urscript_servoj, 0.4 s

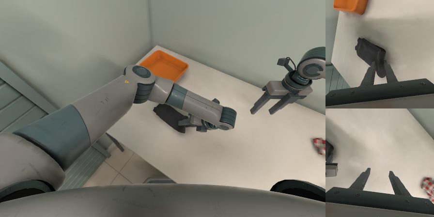R joints 98 76 -114 123 -98 75 -132, 447 -434 982, 0 0 -100, -1 -100 0, 70. L joints 68 -18 -114 82 61 -104 101, 457 -112 832, 31 47 -83, -3 -87 -50, 30. Torso joints 812. Base. Head 0 58. Camera 124 -4 1523, 53 0 -85, 0 -100 0
servoj([1.7068, 1.3344, -1.9870, 2.1541, -1.7043, 1.3155, -2.3043]) # right
rq_move(115) # right
servoj([1.1846, -0.3059, -1.9824, 1.4266, 1.0583, -1.8199, 1.7565]) # left
rq_move(196) # left
set_torso([0.812])
set_base([0.000, 0.000, 0.0000])
set_head([-0.0007, 1.0118])

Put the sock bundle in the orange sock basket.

servoj([1.1892, -0.2955, -1.9710, 1.4426, 1.0601, -1.8134, 1.7571]) # left
set_base([0.000, 0.000, 0.0001])
